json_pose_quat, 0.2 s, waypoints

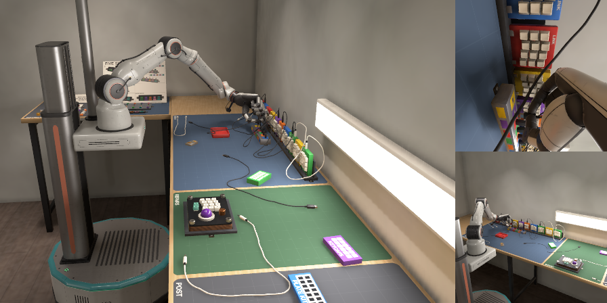R 774 155 63, 14 -83 -54, 98 5 17, 0, tips 22 53 155, 26 76 157, 10 65 86, -14 62 77, -32 61 70. Base. Camera 350 -1856 659, 12 93 -35, 99 -13 1
{"arm": {"position": [0.774, 0.155, 0.063], "rotation": [0.397, 0.633, 0.607, -0.271], "gripper": 0.000, "thumb": [0.022, 0.053, 0.155], "index": [0.026, 0.076, 0.157], "middle": [0.010, 0.065, 0.086], "ring": [-0.014, 0.062, 0.077], "little": [-0.032, 0.061, 0.070]}, "base": [0.000, 0.000, 0.000]}

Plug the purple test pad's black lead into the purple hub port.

{"arm": {"position": [0.776, 0.155, 0.061], "rotation": [0.416, 0.648, 0.588, -0.249], "thumb": [0.026, 0.068, 0.147], "index": [0.029, 0.062, 0.148], "middle": [0.010, 0.065, 0.087], "ring": [-0.014, 0.062, 0.078], "little": [-0.031, 0.060, 0.071]}, "base": [0.000, -0.001, 0.000]}
